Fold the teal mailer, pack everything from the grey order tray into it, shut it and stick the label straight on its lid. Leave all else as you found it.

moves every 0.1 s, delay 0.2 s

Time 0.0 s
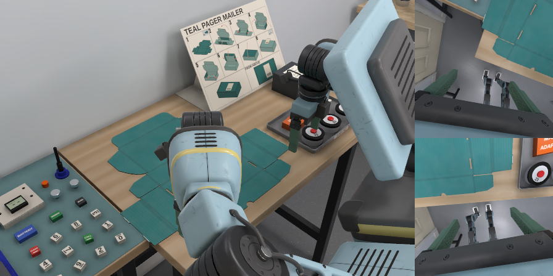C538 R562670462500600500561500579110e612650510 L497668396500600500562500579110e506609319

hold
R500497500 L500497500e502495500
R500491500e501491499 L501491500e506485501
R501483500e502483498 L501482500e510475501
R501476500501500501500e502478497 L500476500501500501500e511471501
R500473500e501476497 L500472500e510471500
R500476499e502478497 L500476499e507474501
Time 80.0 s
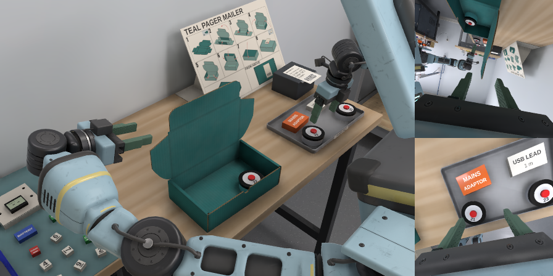C538 R590688514489599512576500565083e673630500 L463645436574525563435502576051e479640351

R538507539503500502500
R538507539503500502500
R535506536503500502500
R521504522
R507501507501500501500
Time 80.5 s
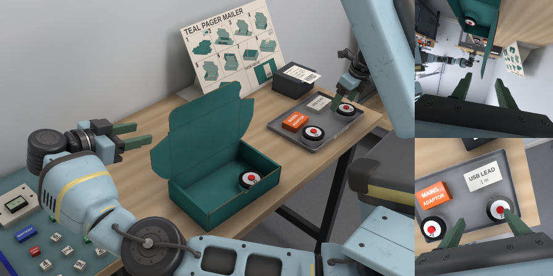C538 R610692535485597517577500564083e688632493 L463644436574525563435502576051e479640351

R500500500501500500500
hold
hold
R498509500
R497518500
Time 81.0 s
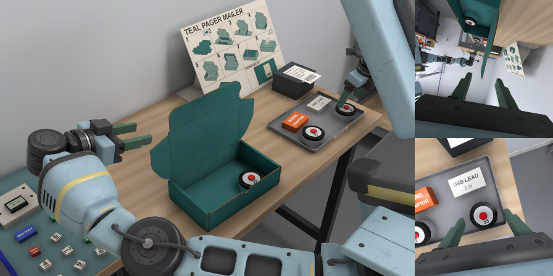C538 R616693541484597520577500564083e691633491 L462644436574525563435502576051e479640351

R498521500e495500503
R500520500
R500513501
R501509500
R500503500
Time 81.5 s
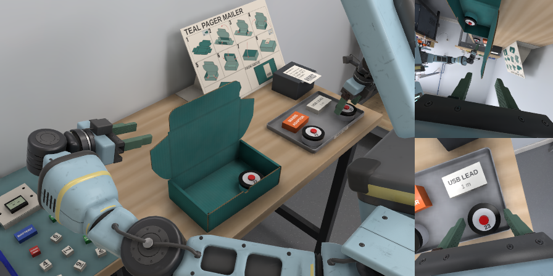C538 R615702541484597520577500564083e690634492 L463644436574525563435502576051e479639351

hold
hold
R500500500500500500479
hold
hold
hold
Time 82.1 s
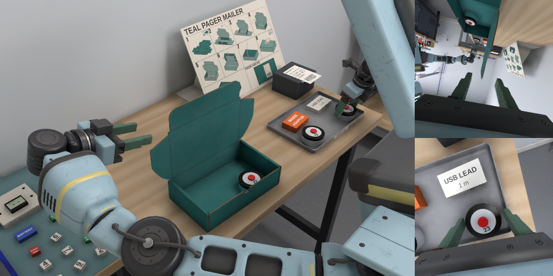C538 R615703541484597520577499564083e690634492 L463644436574525563435502576051e479639351

hold
hold
R499478500
R498457498
R491451490
R482459481
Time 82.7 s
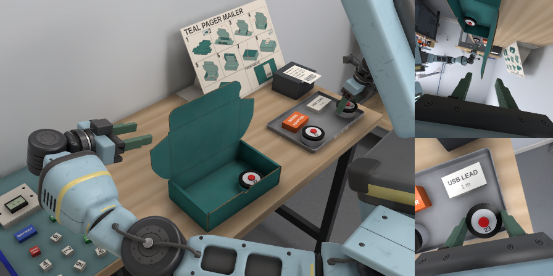C538 R615697541484597520577500564069e690633492 L463644436574525563435502576051e479640351

R472474473
R465487466
R463494463
R463497463e475494511
R464498463
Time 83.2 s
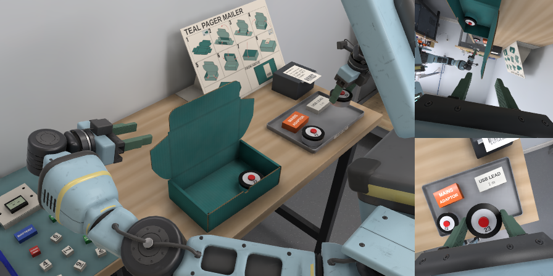C538 R600682526484597520577499564069e684630495 L463644436574525563435502576051e479639351

R463497462
R463498462
R463498463500500501500
R464498463e461494507
R464497462e457492505
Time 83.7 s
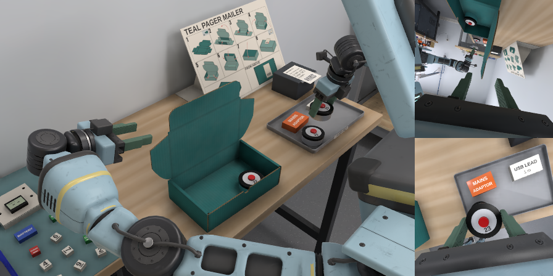C538 R582681507485597520577499564069e670628500 L463644436574525563435502576051e479639351

R463497462e454493503
R463498463
R463498464
R462498464
R461500466
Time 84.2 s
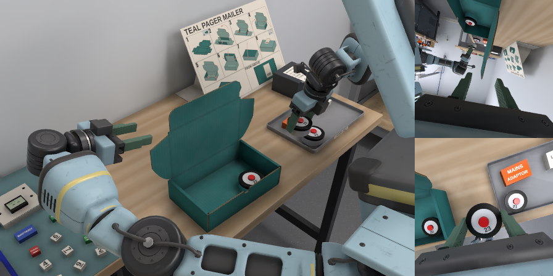C538 R560679485484597520577500564069e641625502 L463644436574525563435502576051e479639351

R459501468
R456502472e450499484
R454503475e452498481
R454504478
R453504479
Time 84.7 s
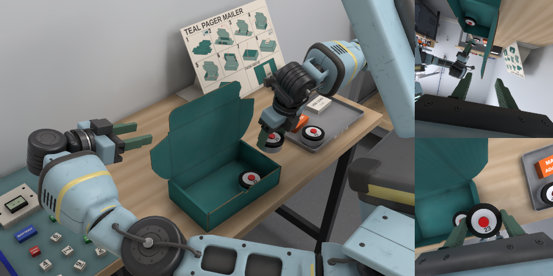C538 R539680470485597520577499564069e619625497 L463645436574525563435502576051e479639351

R452506480
R455505482
R473503489
R491501497
hold
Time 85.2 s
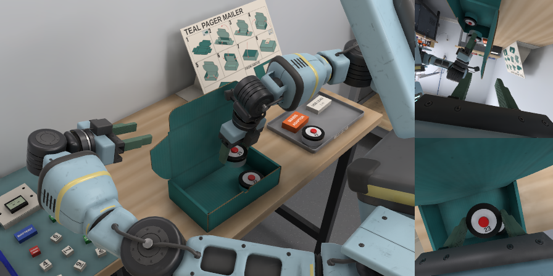C538 R514683459485597520577499564069e593627482 L462645436574525563435502576051e479640351

hold
hold
hold
R496510504
R493521509
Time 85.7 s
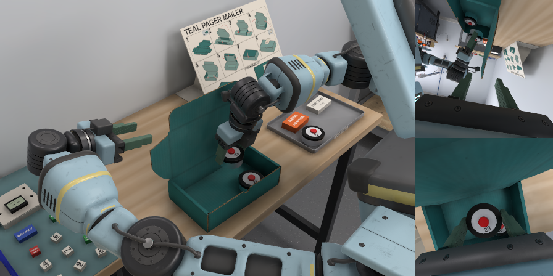C538 R514683459484597520577500564069e593627482 L463644436574525563435502576051e479640351

R494527508
R496527505
R499527502
R500527500
R500520499
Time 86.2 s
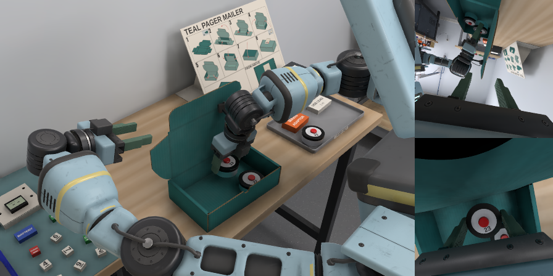C538 R512695462484597520577500564069e592633481 L463644436574525563435502576051e479640351

R500512500500500500514
R500505500500500500506
L500500500
R500501500
hold
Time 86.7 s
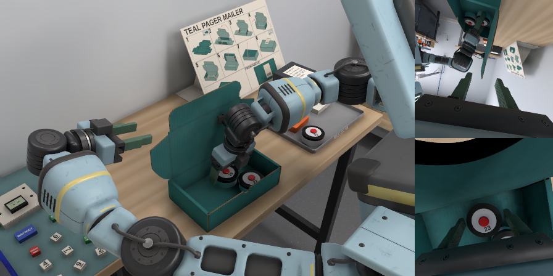C538 R512703462484597520577500564083e591638480 L463644436574525563435502576051e479640351

hold
hold
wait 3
R504478496
R508457492
R517453490
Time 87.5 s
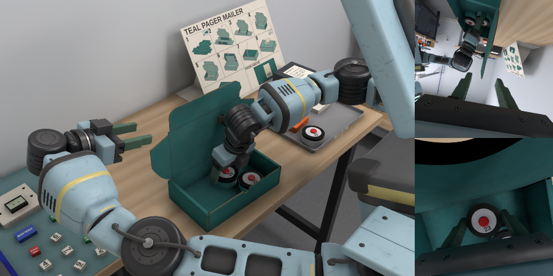C538 R512703462484597519577500564075e592636481 L462644436574525563435502576051e479640351

R527462492500501500500
R537474503499505500500
R545485515497511499497
R547494523496518499500
R546498527495523500500
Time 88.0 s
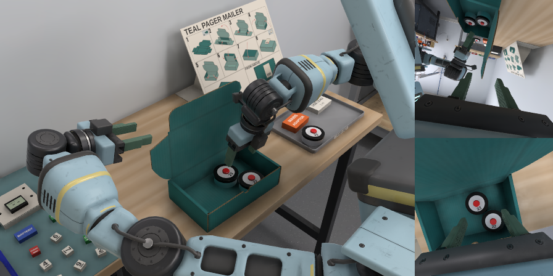C538 R523683459484597520579501562075e599626487 L462644436574525563435502576051e479640351

R543502532495525500500
R540504536495525499495e542502517
R535506540495525499500e539502513
R529508543495525499500e535505510
R524510546494525499500e531507508
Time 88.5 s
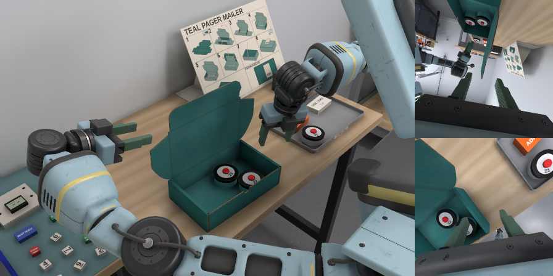C538 R547682475491598517597504525067e622627499 L463644436574525563435502576051e479639351

R521510548495525500500
R519511548496524500500
R519510547496524500497
R519511547495524500500
R518511548495524500500
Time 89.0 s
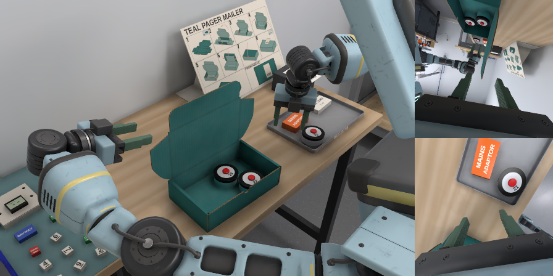C538 R560687500498600509598504478067e638630503 L463644436574525563435502576051e479640351

R518511547496524500500
R517509544497522500500
R511506527498514500500
hold
hold
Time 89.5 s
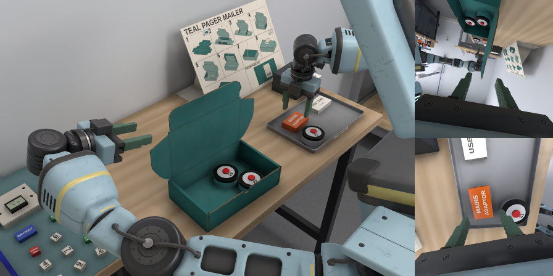C538 R571693527501600500576499436064e644634503 L463644436574525563435502576051e479640351

hold
hold
hold
R501508500
R502516499500499500500
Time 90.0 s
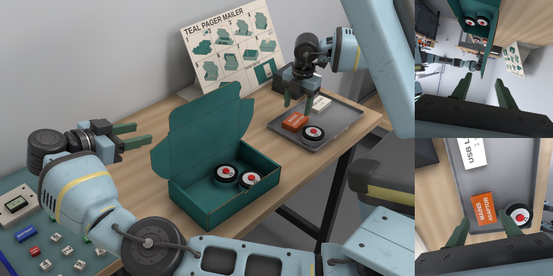C538 R571693527501600500576500434064e644634503 L463644436574525563435502576051e479640351

R502520499
R501519499
R501519500e500504499
R500519500
R500514500
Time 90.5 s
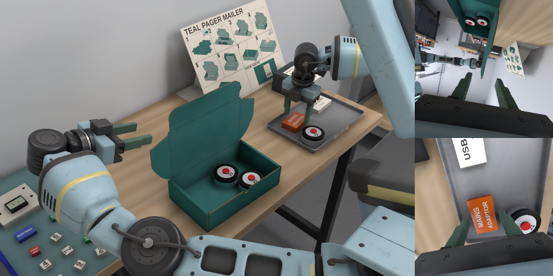C538 R572702527501600500576499435064e645638503 L463644436574525563435502576051e479640351

R500509500
hold
hold
R500500499500499500483
hold
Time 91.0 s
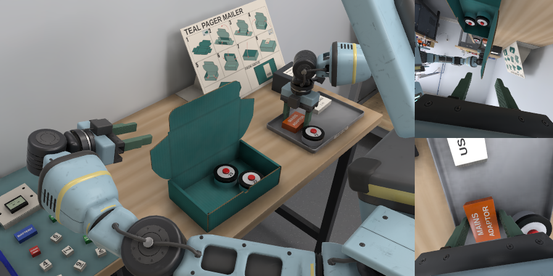C538 R572707527501600500576500435064e644639503 L463644436574525563435502576051e479639351

hold
hold
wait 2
R500477500
R499454499
R495446492500501500500
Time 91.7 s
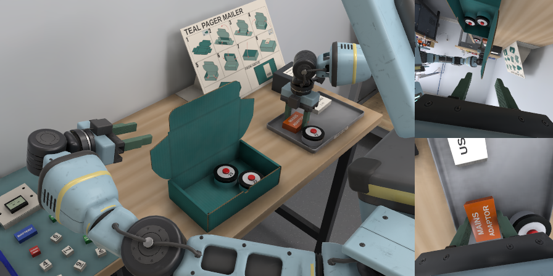C538 R572707527501600500577499436051e644639503 L463644436574525563435502576051e479639351

R492455481
R486469467500502500500
R482483457500503500500
R479493451499503500500e485494499
R478497450499503500500
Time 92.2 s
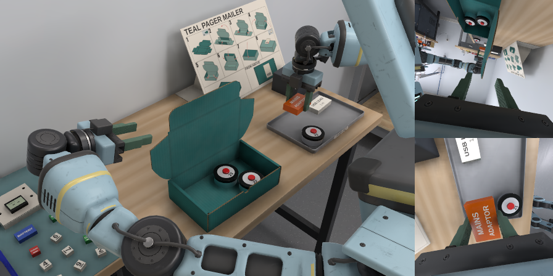C538 R567684516500600500575500434051e643630503 L463644436574525563435502576051e479639351

R478499450500503500500
R478500450500503500500
R478501450500503500500
R476501452499503500500
R472501453499503500500
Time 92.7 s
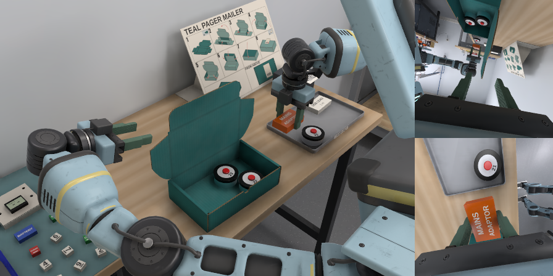C538 R557682492501600500571500430051e633629502 L463644436574525563435502576051e479640351

R469501455500503500500e461497486
R465502459500503501500e458497482
R462503462500502501500
R461505463500502500500
R460505463500503500500
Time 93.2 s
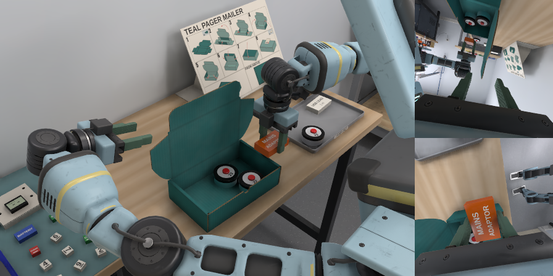C538 R541683467501600500567499426051e613629495 L463644436574525563435502576051e479639351

R459504464
R459504464500501501500
R459504464
R462504467
R477502480
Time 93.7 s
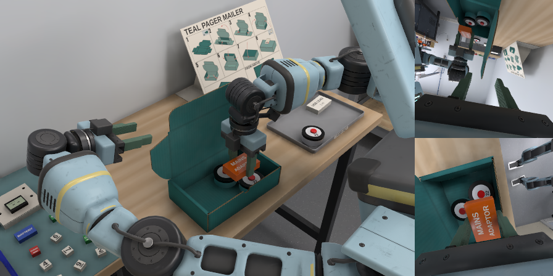C538 R517686445501600499564499423051e585631474 L463644436574525563435502576051e479639351

R492501494
hold
hold
hold
hold
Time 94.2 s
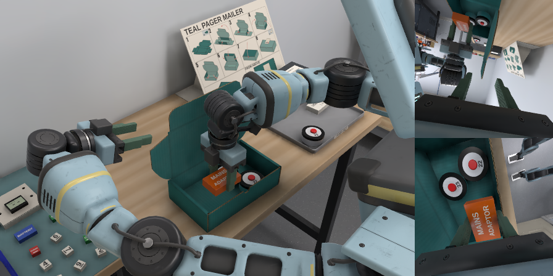C538 R509687438500600499564499423051e580631467 L463644436574525563435502576051e479639351

R500517500
R500534500
R500541500
R500537500
R501527500
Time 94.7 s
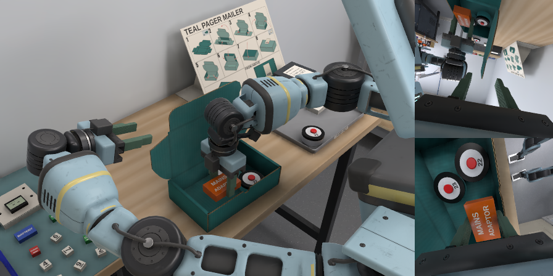C538 R509694438501600499564499423051e580635467 L463644436574525563435502576051e479639351

R500515500500500500514
R500506500500500500506
hold
hold
hold
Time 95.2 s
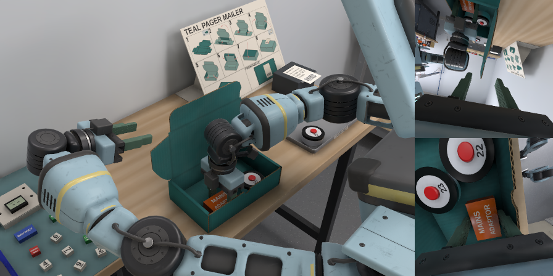C538 R509707438501600499564499423058e580642466 L463644436574525563435502576051e479639351

hold
R500478500
R500456501
R504447504
R511454508
R522467519
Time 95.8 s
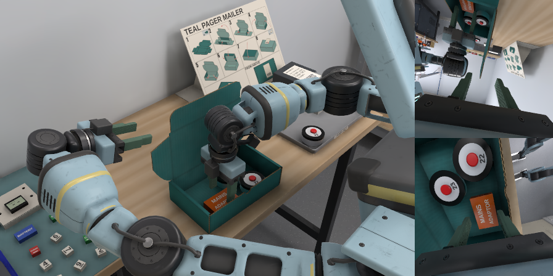C538 R509692438500600499564499424057e581634468 L462644436574525563435502576051e479639351

R533481528
R539492534
R540496534
R540499534500499500500
R540499534500498500500e542497529
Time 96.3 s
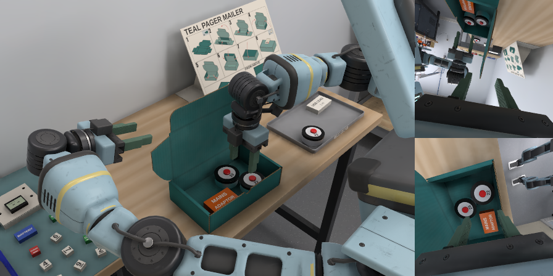C538 R524682451500600500564500423057e592629481 L463644436574525563435502576051e479639351

R540500536500498499500e543497525
R539501537
R536502539500498499500
R534504540
R531504541500498499500
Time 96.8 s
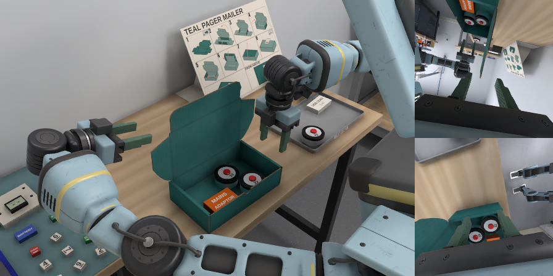C538 R547682473500600500567500426057e620628498 L463644436574525563435502576051e479639351

R528506543
R526507545500499500500
R525507546500498500500
R525507546
R525508545500498500500e525500502
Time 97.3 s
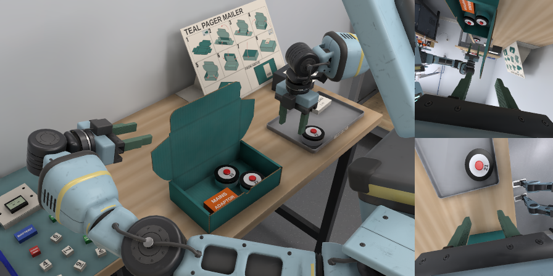C538 R562684494500600500569500428057e637630502 L462644436574525563435502576051e479639351

R525508545
R525507546500499500500
R526507545500498499500
R526507545
R525507545501498500500
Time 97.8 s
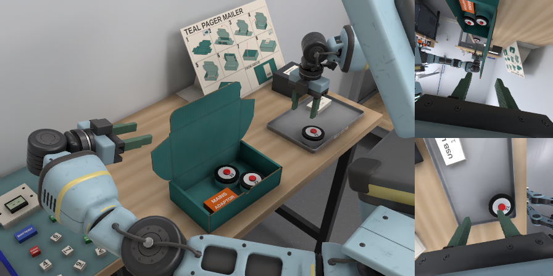C538 R577689521501600499572499430057e651632503 L463644436574525563435502576051e479639351

R525508546
R525508546500499500500
R523507542500498500500
R514504525
R504501509
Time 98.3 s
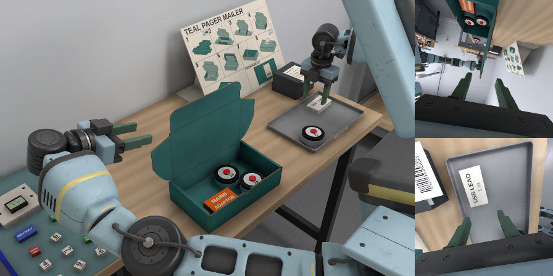C538 R589693544500600499573499432057e654634503 L463644436574525563435502576051e479639351

hold
hold
R500500499
hold
R500505500500500500503
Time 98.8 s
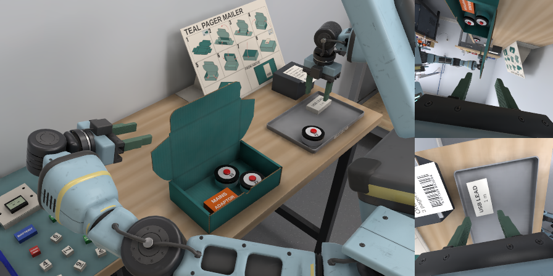C538 R591693548500600500574499433057e654634503 L462644436574525563435502576051e479639351

R500512500
R500518499
R500519499
R500520499
R500519500
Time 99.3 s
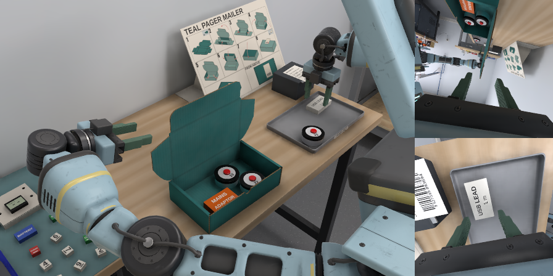C538 R592699548501600499574499433060e654636503 L463644436574525563435502576051e479639351

R500516500e498502500
R500510500
R500504500
R500502500
hold
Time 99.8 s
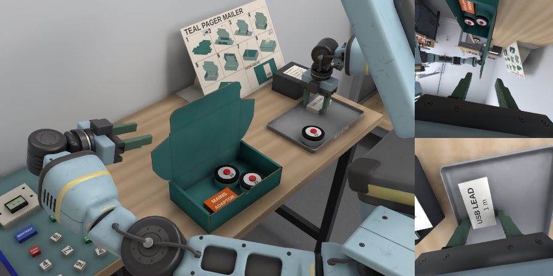C538 R591707548500600499574499433060e653639503 L463644436574525563435502576051e479639351

hold
R500500500500500500482
hold
hold
hold
hold
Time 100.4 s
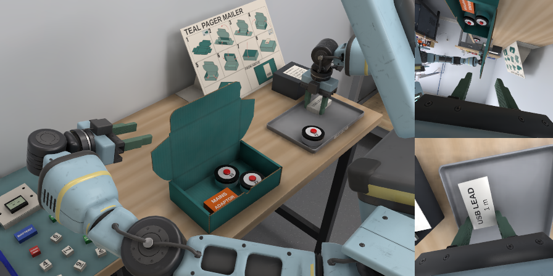C538 R591707548500600500574499433048e653639503 L463644436574525563435502576051e479639351

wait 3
R500477500
R499455499
R495447491
R490455481
R482468470500501500500
R476483459500502500500
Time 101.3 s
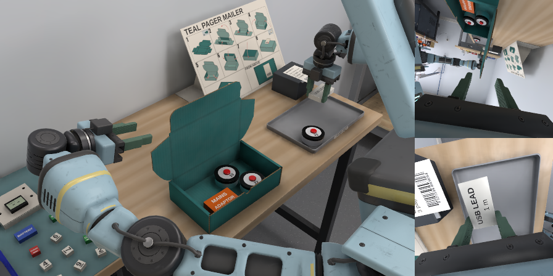C538 R591692546500600500574500433047e655633503 L463644436574525563435502576051e479639351

R473494454500502500500
R473497453499502500500
R473499453499502500500e484497501
R473500453e482496500
R472500453500501500500e479498500
